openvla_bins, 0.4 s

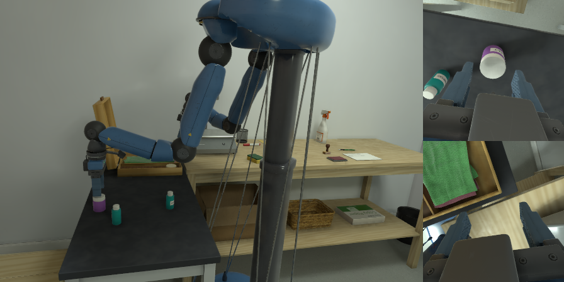R -185 -40 1732, -31 92 23, -4 -25 97, 77. L -425 181 1089, -5 97 25, -21 -26 94, 62. Base. Camera 553, 5 -97 -25

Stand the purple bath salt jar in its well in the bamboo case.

128 128 128 128 128 128 210 128 131 129 128 129 129 168 128 128 128
